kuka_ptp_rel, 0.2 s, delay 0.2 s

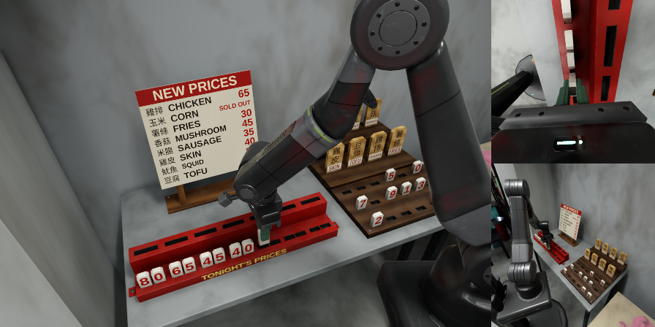R joints -74 40 99 0 41 -37, 241 403 50, 0 -1 -100, 93 36 0, 11. Torso joints 490. Base. Camera -294 399 685, 79 5 -61, 3 -100 -5

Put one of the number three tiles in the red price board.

PTP_REL {A1 0.05, A2 0.06, A3 -0.03, A4 0.00, A5 -0.03, A6 -0.05}
GRIP(0.2)
